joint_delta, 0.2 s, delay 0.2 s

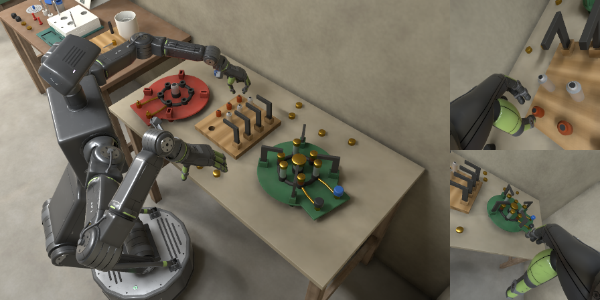R joints 62 107 -22 133 -76 82 -145, 298 -360 1154, 0 1 -100, 100 -1 0, 96, tips 15 -12 123, 21 106 124, 4 106 125, -13 107 122, -28 104 102. L joints 85 32 -94 67 74 -47 25, 664 174 907, 0 0 -100, -96 29 0, 29, tips 15 -25 124, 23 -69 125, 6 -69 125, -10 -40 67, -22 -39 60. Torso joints 408. Base. Camera 113 -1066 2082, 23 61 -76, 91 -41 -6

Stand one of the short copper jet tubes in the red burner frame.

L492499499497495508500501t500501500i500500500m500500500r500500500l501500499
